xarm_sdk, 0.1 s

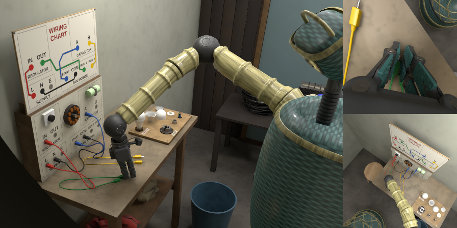R 688 53 25, -16 -14 -98, -65 76 0, 12. Camera 15 937 907, 43 -77 -48, -86 -51 5
arm.set_servo_cartesian([688.1, 53.4, 24.7, 180.0, -12.2, -139.6])
arm.set_gripper_position(90)

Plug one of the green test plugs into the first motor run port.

arm.set_servo_cartesian([680.9, 47.8, 24.4, 180.0, -12.1, -139.6])
arm.set_gripper_position(83)
